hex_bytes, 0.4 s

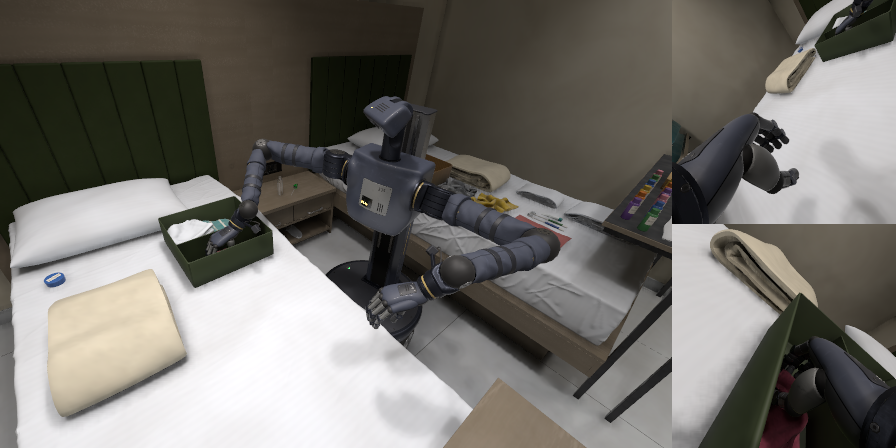R -384 829 931, -13 99 -11, -75 -17 -64, 32, tips 15 22 124, 21 70 125, 4 69 126, -13 69 122, -28 73 110. L 168 636 532, -17 98 -1, 98 17 3, 40, tips 15 -19 124, 21 -75 125, 4 -74 125, -12 -75 121, -27 -77 109. Base. Camera 1437, 4 56 83, 100 -7 0

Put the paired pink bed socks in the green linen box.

8058517ED7817E88189A17FC8137FF8017D18068007E37FC80982D7F8800800800800800800800800800953800800800800800800800800800800800800800800800800800800
